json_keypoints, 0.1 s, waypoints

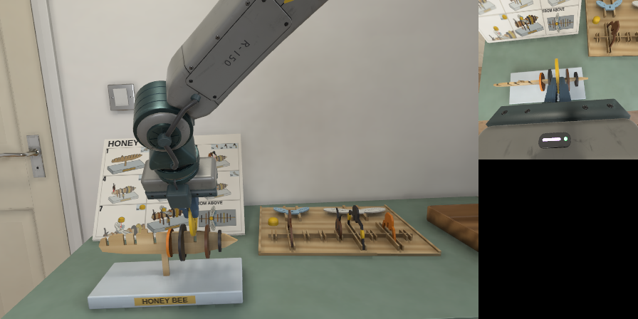R 562 356 167, 62 -1 -79, -1 -100 0, 4. Base. Camera 45 264 355, 98 0 -18, -1 -100 -4
{"arm": {"points": [487.5, 356.9, 261.8, 561.8, 368.1, 167.4, 561.6, 344.4, 167.5]}, "base": [0.0, 0.0, 0.000]}

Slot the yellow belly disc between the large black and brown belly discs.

{"arm": {"points": [488.6, 356.6, 244.1, 561.8, 366.3, 148.9, 561.6, 346.3, 148.9]}}
